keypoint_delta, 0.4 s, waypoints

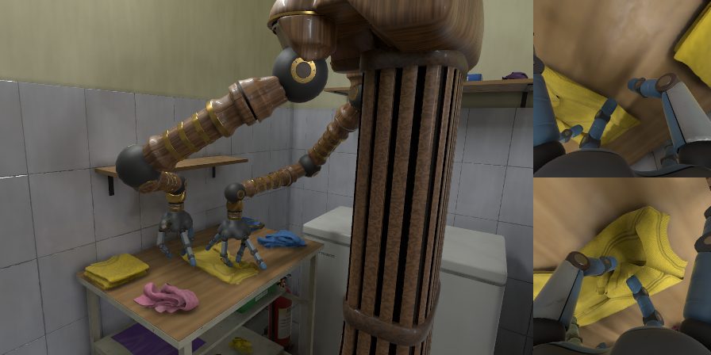R -116 553 1184, 0 100 1, -55 0 -83, 29, tips 0 -24 179, 144 0 160, 0 24 179, -145 0 158. L -346 522 1174, -3 100 2, -77 -1 -64, 32, tips 0 26 179, 146 0 158, 0 -26 179, -146 0 157. Base. Camera 592, 0 17 98, 100 -3 0

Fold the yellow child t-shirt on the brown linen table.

R507483507497501497502501504t500500500i503500497m500500499r500500500 L500500500504500503497500498i499500500m500500500r500500500 B500500500
